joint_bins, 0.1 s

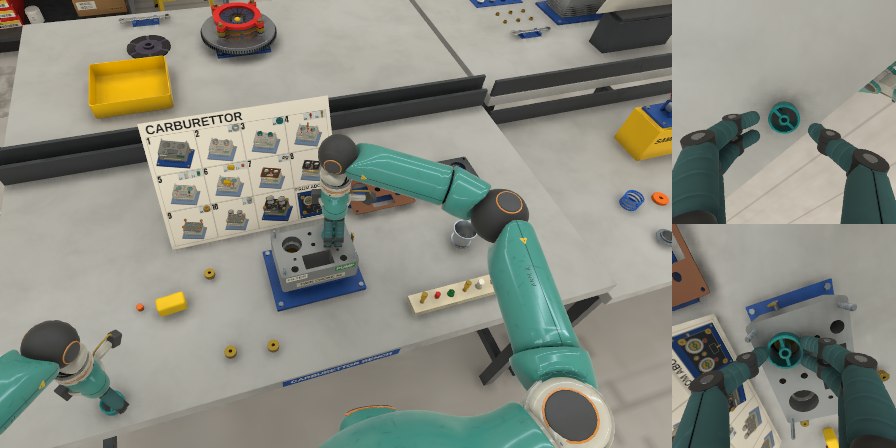R joints 113 42 -74 73 -85 93 70, 581 -70 118, 0 0 -100, -97 24 -1, 34, tips 0 -26 146, 12 25 146, -12 26 147. L joints 75 111 -65 123 -81 70 -105, 370 421 49, -1 1 -100, -74 -67 0, 53, tips 0 36 145, 12 -35 147, -12 -35 147. Torso joints 414. Base. Camera 24 136 932, 56 -22 -80, -29 -96 6

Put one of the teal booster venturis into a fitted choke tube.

128 128 128 128 128 128 128 70 128 125 129 128 130 128 128 131 128 126 126 127 128 125 125 129 88 128 128 128 128 128 128 128 128 128 128 128 128 128
